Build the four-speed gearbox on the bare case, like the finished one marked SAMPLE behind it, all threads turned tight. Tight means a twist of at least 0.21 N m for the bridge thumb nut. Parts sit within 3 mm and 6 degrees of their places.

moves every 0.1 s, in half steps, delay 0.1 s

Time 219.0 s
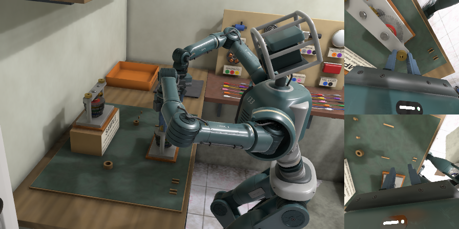C528 R519670608500600500595500531034e577603653 L504667539500600500536500407027e516625466

L498502498498608500500
L498502498500610500500
L498502498500610500500
L498502498498610500500
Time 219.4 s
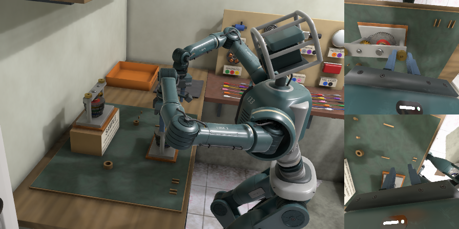C528 R519670608500600500595500531034e577603653 L504668539500600501460501409027e516627466

L498502498498594500508
L498502500500522500500
L500500500500442500500e503486497
L500500500500400502500
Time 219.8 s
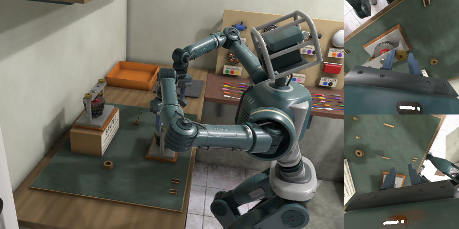C528 R519670608500600500595500531034e577603653 L504668539500600500429500430035e515630466

L500498500500392502500
L500500500500390500500
L500500500500390500500
L500500500500392500500e503486497
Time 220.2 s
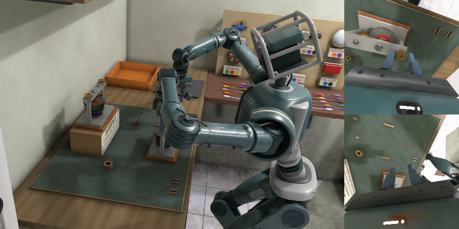C528 R519670608500600500595500531034e577603653 L504668538500600500498500400035e516627466

L500500500502390500500
L500500500502390500500
L500500500500390500500
L500500500500390500500e504486499
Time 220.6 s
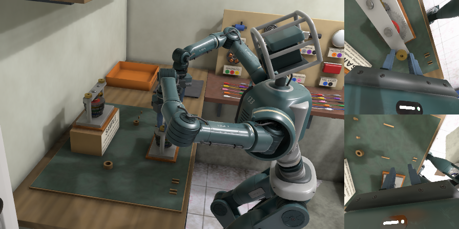C528 R519670608500600500595500531034e577603653 L504668538500600500569500428035e516624465

L500500500500390500500
L500500500500390500500
L500500500500390500500e504484501
L500500500500392502500
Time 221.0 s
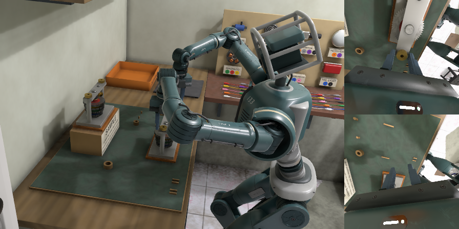C528 R519670608500600500595500531034e577603653 L504668538500600500600500499035e517622465

L500498500500392502500
L500500500500390500500
L500500500500390500500e506480501
L500500500500390500500
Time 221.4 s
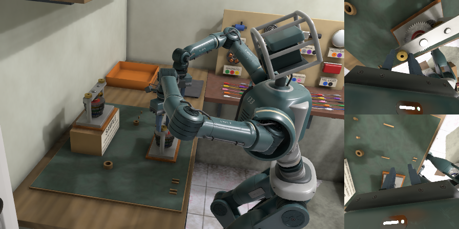C528 R519670608500600500595500531034e577603653 L504668539500600500572500570035e518619465

L500500500500390500500
L500500500500390500500
L500500500500392502500
L500500500500390502500e508480500
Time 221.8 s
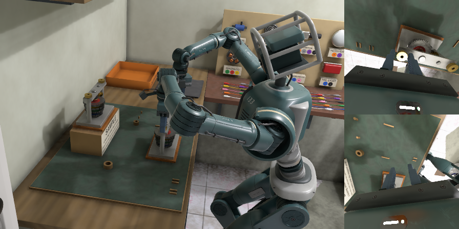C528 R519670608500600500595500531034e577603653 L504668539500600500501500600035e519616465

L500500500502390500500
L500500500502390500500
L500500500500392500500
L500500500500390500500e509476504
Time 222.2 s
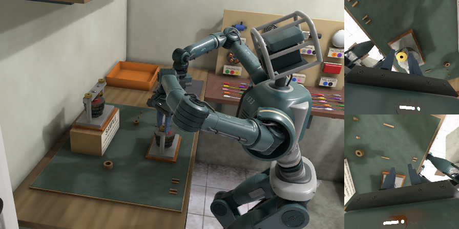C528 R519670608500600500595500531034e577603653 L504668538500600500430500571035e521612465

L500500500500396500500
L500500500500434500500
L500500500
hold
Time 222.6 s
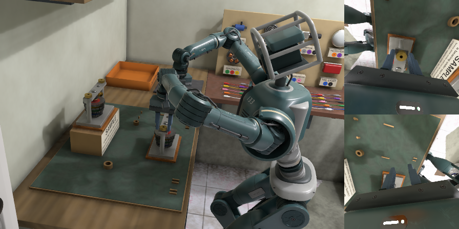C528 R519670608500600500595500531034e577603653 L504668539500600500402500520035e522608466

hold
L500500500500544500489
L500500500500588500500
L500502500500608500500
